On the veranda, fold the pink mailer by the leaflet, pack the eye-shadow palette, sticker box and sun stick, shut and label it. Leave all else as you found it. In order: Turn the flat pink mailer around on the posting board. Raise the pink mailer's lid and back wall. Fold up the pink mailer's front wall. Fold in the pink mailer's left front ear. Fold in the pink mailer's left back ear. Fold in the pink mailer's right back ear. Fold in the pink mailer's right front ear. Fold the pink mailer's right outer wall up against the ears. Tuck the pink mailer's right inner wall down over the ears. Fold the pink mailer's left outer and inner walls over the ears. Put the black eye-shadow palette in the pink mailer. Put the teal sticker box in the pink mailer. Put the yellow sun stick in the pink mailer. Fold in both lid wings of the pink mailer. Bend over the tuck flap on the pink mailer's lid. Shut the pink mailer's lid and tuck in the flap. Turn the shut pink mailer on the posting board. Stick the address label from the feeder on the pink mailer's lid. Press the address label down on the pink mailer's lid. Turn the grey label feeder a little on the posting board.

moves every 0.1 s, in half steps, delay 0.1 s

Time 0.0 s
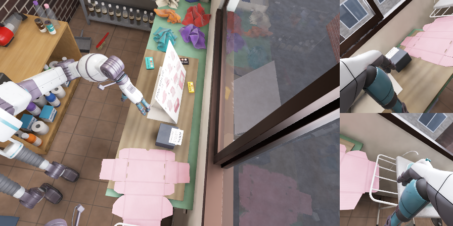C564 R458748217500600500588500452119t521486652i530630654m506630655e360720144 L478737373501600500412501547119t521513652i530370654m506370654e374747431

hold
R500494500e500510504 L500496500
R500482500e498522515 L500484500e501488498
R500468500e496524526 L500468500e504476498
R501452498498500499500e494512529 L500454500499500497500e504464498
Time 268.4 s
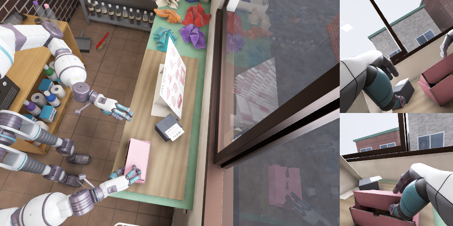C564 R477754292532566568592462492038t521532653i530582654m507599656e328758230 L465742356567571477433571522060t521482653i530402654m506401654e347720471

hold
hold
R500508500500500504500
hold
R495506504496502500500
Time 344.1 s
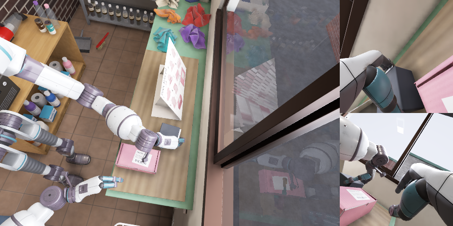C564 R465741274577562517560421514023t521528653i522588655m509555593e343705169 L528765335502590544400500505119t518522646i529363651m506367653e415741385

Lt503502500i501495496
Lt502500501i500498498
Li500501500m500498499
Lt501501500i500502500m500497498
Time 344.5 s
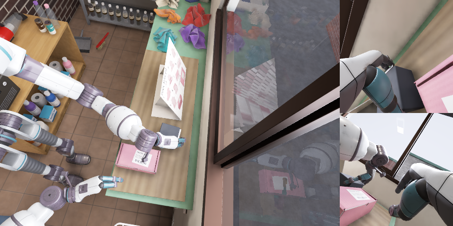C564 R465741274577562517560421514023t521528653i522588655m509555593e343705169 L527765335503590544400501505119t521524646i530359648m506363651e415741385

Li500501500m500497498
Lt500502498i500499498m500497497
Lt500501499m500498498
hold
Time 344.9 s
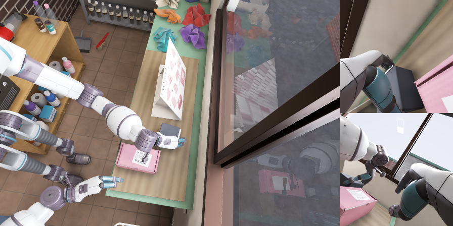C564 R465741274577562517560421514023t521528653i522588655m509555593e343705169 L527765335503590544400501505119t521526645i530359647m506359647e415741385

Rt500499500 Lt500502499i500497498m500497499
R498498499t500497500i499503500 Lt499503498
R494496499t500499500i499500500 L501498498m500498499
R492496498t500497500i499503500 L500488493t500501499e514488511
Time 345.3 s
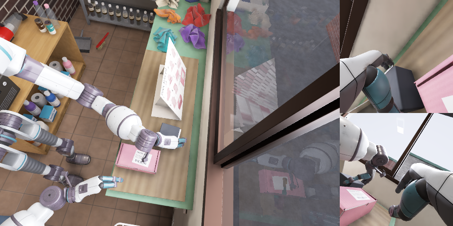C564 R465741274577562517560421514025t521526653i522590655m509555593e342704168 L528765335503590544400501505119t521528643i530357645m506356646e415741385

R491496499t500499500i500501500 L498474487e527476518
R493496500t500496500i499504500 L499466486e526478511
R493496500t500499500i500501500 L499464483
R492498498t501496500i500503500 L498460476
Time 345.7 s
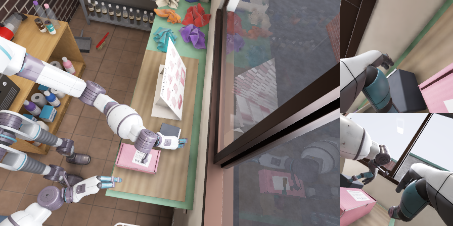C564 R463740274577562517560422514029t521524653i522593655m509555593e341704168 L527759332503590544400501505119t521528643i530357645m506356646e419737387

R492494498t500499500i500501500 L496448475
R492494498t500496500i499504500 L482444475
R491496499t500499500i500501500 L460450481
R491496499t500496500i500503500 L442454489499502502500
